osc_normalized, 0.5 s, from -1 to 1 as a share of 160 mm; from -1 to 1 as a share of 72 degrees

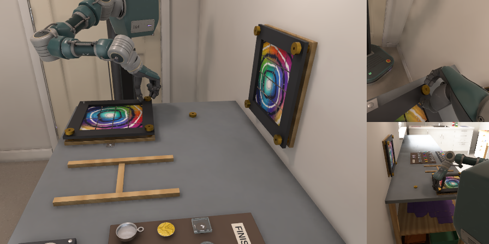R 471 -221 49, 0 0 -100, -5 100 0, 36, tips 15 21 124, 24 72 125, 6 73 125, -10 40 66, -21 39 60. Base. Camera 1305 -776 452, -66 59 -46, 66 75 2

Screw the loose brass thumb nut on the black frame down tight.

[0.006, 0.001, -0.010, -0.003, -0.005, 0.008, 0.54, 0.004, 0.033, -0.003, -0.003, -0.039, 0.000, -0.003, -0.045, 0.000, 0.000, 0.000, 0.006, -0.002, 0.000, 0.001, 0.000, 0.000, 0.000]
